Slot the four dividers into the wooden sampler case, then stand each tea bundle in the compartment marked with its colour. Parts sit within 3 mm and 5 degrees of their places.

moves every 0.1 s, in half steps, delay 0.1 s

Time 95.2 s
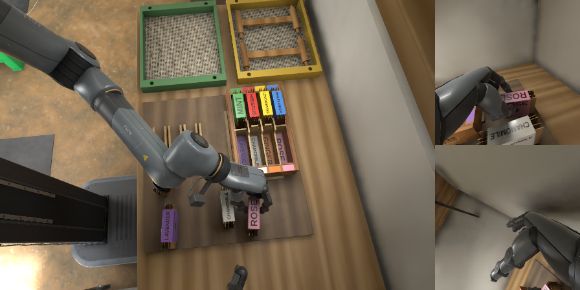C570 R515597232568500574571526435096t517487622i529606624m506607625r482607621e384630215 L520661271519587454402513484011t516473623i525436624m506456572r487460564e416627346

L502450505500498500500m500500497r500500497
L513430527502496501500t502491498m500500497r500500497
L528422554504494502500e530482534
L541444579505492504500m500500497r500499497
L554470602507490505500
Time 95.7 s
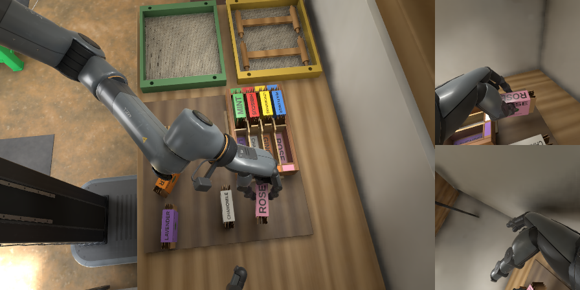C570 R515597232568500574571526435096t517487622i529606624m506607625r482607621e384630215 L524645279520588456403513481011t516473623i525436624m506456568r487460560e420625350

L556490607507490505500m500500497
L553496604507490505500m500500497r500499499
L546498590507492505500
L541500575506492502500e517478526
L532500558504494502500m500499500r500499499
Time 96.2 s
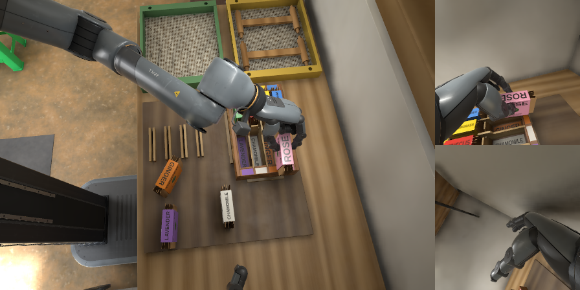C570 R515597232568500574571526435096t517487622i529606624m506607625r482607621e384630215 L538643307519591463404509473011t516473623i525436624m506456564r487458557e426619360

L521500543
L511504526
L503508508
hold
L499502497
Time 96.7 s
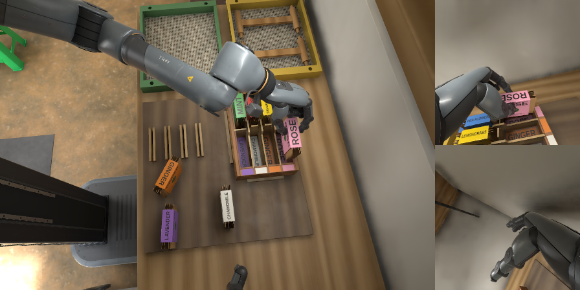C570 R515597232568500574571526435096t517487622i529606624m506607625r482607621e384630215 L542644315519591464405509471011t516473623i525436624m506455564r486458557e428616363

hold
hold
L498504499500498506500
L496508498500496511500
L498510499499496508500
L500514500
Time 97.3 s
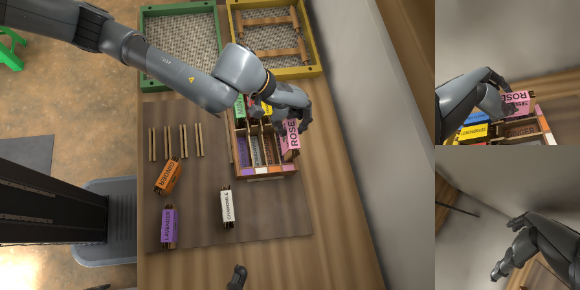C570 R515597232568500574571526435096t517487622i529606624m506607625r482607621e384630215 L542646315516592464405505470011t516473623i525436624m506455564r486458557e429616362

L501518498
L501522498498500499500
L500536506488500497500
L498550514481500499500
L497546512486500498500
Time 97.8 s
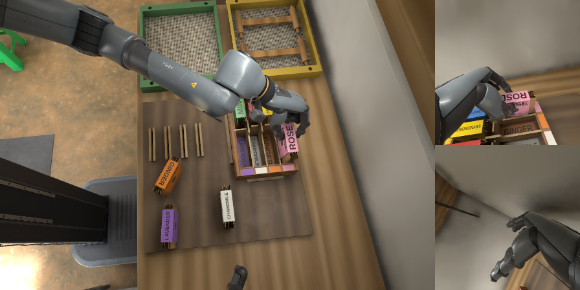C570 R515597232568500574571526435096t517487622i529606623m506607625r482607621e384630215 L542654315516590459405502469011t516473623i525436624m506455564r486458557e426618361

L500530506
L500514500
L499504497
hold
Lt503491498
